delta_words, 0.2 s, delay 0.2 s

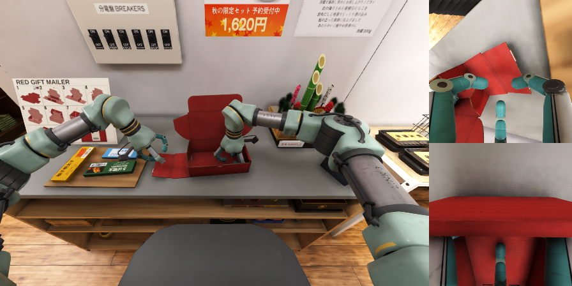R 71 499 435, 0 100 1, -41 1 -91, 38, tips 0 -29 130, 23 13 129, -22 13 130. L -212 443 406, 38 92 4, -92 39 -9, 45, tips 0 29 134, 27 -16 132, -27 -15 133. Base. Head 0 42. Camera 498, 0 67 74, 100 0 0

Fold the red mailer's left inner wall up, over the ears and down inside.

R down 10 near 2 tipnear 1 open 6t500499502i503502503m496502503 L left 12 down 45 near 1 tipnear 1 tipleft 8 open 1t500502498i500500501m500500500 B500500500
